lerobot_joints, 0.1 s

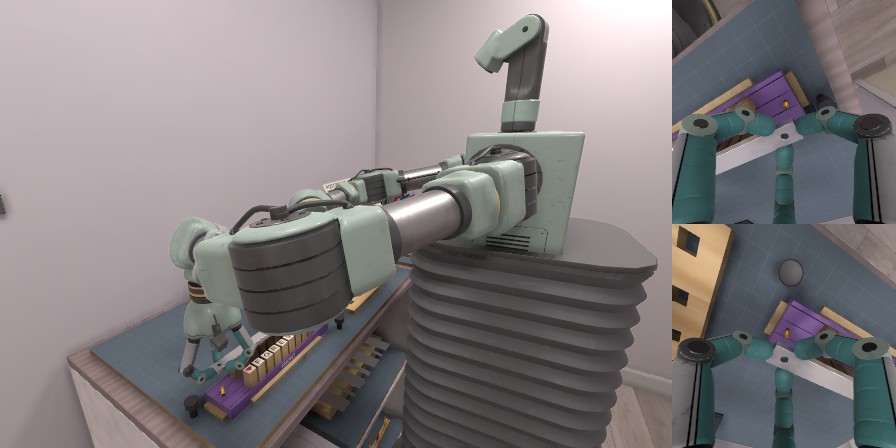R joints 78 -13 -90 74 -137 109 147, 428 175 88, 0 0 -100, 8 100 0, 22, tips 0 -20 132, 17 9 132, -16 9 132. L joints 81 70 -92 98 -124 95 86, 449 450 89, 0 0 -100, 7 100 0, 22, tips 0 20 132, 16 -9 132, -17 -9 132. Torso joints 383. Base. Camera 42 754 492, 46 -84 -28, -88 -47 -2
{"right_j1.pos": 78.1, "right_j2.pos": -13.2, "right_j3.pos": -89.9, "right_j4.pos": 74.3, "right_j5.pos": -137.4, "right_j6.pos": 109.0, "right_j7.pos": 146.9, "right_grip.pos": 16, "right_thumb_x.pos": 0.0, "right_thumb_y.pos": -19.9, "right_thumb_z.pos": 131.9, "right_index_x.pos": 17.2, "right_index_y.pos": 9.1, "right_index_z.pos": 131.7, "right_middle_x.pos": -15.8, "right_middle_y.pos": 9.0, "right_middle_z.pos": 132.0, "left_j1.pos": 80.7, "left_j2.pos": 70.0, "left_j3.pos": -92.3, "left_j4.pos": 98.1, "left_j5.pos": -123.9, "left_j6.pos": 95.4, "left_j7.pos": 85.7, "left_grip.pos": 16, "left_thumb_x.pos": 0.0, "left_thumb_y.pos": 20.5, "left_thumb_z.pos": 131.9, "left_index_x.pos": 16.1, "left_index_y.pos": -8.6, "left_index_z.pos": 132.1, "left_middle_x.pos": -16.7, "left_middle_y.pos": -8.9, "left_middle_z.pos": 132.2, "t1.pos": 383.0, "forward.pos": 0.0, "left.pos": 0.0, "turn_left.pos": 0.0}

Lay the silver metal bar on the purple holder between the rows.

{"right_j1.pos": 76.5, "right_j2.pos": -14.1, "right_j3.pos": -90.7, "right_j4.pos": 72.7, "right_j5.pos": -138.0, "right_j6.pos": 107.6, "right_j7.pos": 146.5, "right_grip.pos": 5, "right_thumb_x.pos": 0.0, "right_thumb_y.pos": -16.6, "right_thumb_z.pos": 129.8, "right_index_x.pos": 10.6, "right_index_y.pos": 6.0, "right_index_z.pos": 128.2, "right_middle_x.pos": -9.0, "right_middle_y.pos": 6.9, "right_middle_z.pos": 128.1, "left_j1.pos": 78.5, "left_j2.pos": 70.3, "left_j3.pos": -92.4, "left_j4.pos": 97.6, "left_j5.pos": -123.7, "left_j6.pos": 92.7, "left_j7.pos": 86.3, "left_grip.pos": 6, "left_thumb_x.pos": 0.0, "left_thumb_y.pos": 17.4, "left_thumb_z.pos": 129.9, "left_index_x.pos": 8.7, "left_index_y.pos": -5.8, "left_index_z.pos": 128.1, "left_middle_x.pos": -8.8, "left_middle_y.pos": -5.8, "left_middle_z.pos": 128.2, "t1.pos": 383.0, "forward.pos": 0.0, "left.pos": 0.1, "turn_left.pos": 0.0}
